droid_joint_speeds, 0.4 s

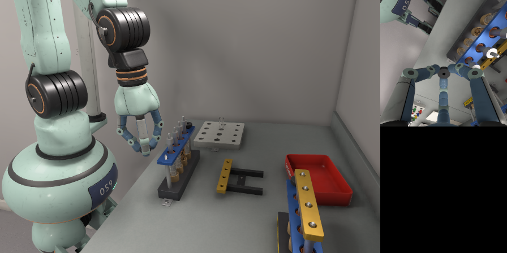R joints 19 -8 135 5 45 -24, 264 -93 144, 0 0 -100, 100 2 0, 20, tips 0 -17 146, 16 9 146, -16 9 146. Torso joints 255. Base. Camera 511 -525 406, -27 87 -41, 96 26 -7

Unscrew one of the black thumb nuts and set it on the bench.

[0.07, 0.50, 0.36, 0.15, -0.84, -0.49, 0.96, 0.000, 0.000, 0.000, 0.000, 0.000, 0.000, 0.000, 0.000, 0.000, 0.000, 0.000, 0.000, 0.000]
